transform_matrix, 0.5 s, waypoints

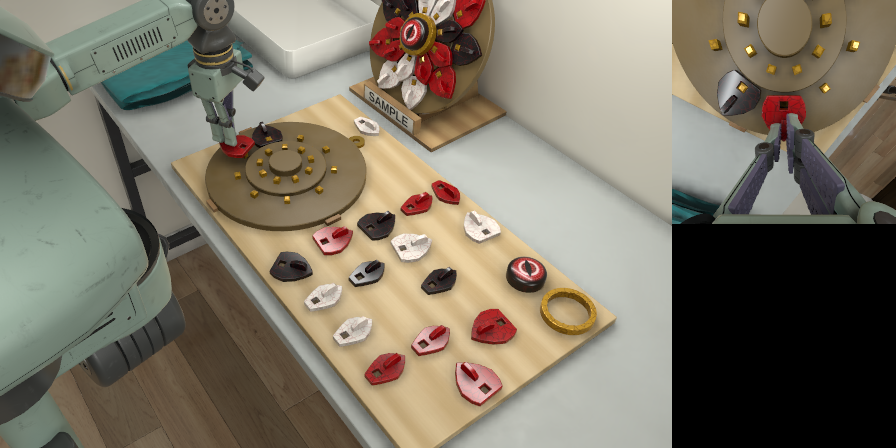R 616 338 73, 0 0 -100, -94 -35 0, 6. Base. Camera 95 -487 787, 49 51 -71, 71 -70 -2
matrix: 0.345 -0.939 -0.001 0.616 -0.939 -0.345 -0.004 0.338 0.003 0.002 -1.000 0.073; gripper: 0.006
base: 0.000 0.000 0.000

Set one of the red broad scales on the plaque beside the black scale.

matrix: 0.345 -0.939 0.000 0.616 -0.939 -0.345 -0.001 0.337 0.001 0.000 -1.000 0.064; gripper: 0.004
